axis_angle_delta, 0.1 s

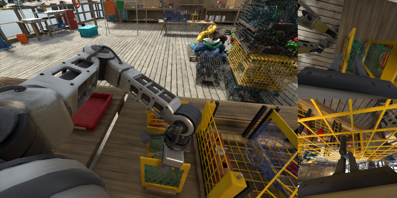R 337 -362 1077, 37 62 -69, -92 33 -19, 11. L 296 148 919, -14 12 -98, 86 51 -6, 36. Base. Head 40 38. Camera 107 55 1351, 60 51 -62, 64 -77 0

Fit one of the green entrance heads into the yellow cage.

right position: 0.0 0.0 0.2; rotation: 0.64 -0.77 -0.03 0.1; gripper: 0.0
left position: 0.0 0.0 0.0; gripper: 0.0
base: 0.0 0.0 0.0
head: -0.1 0.0
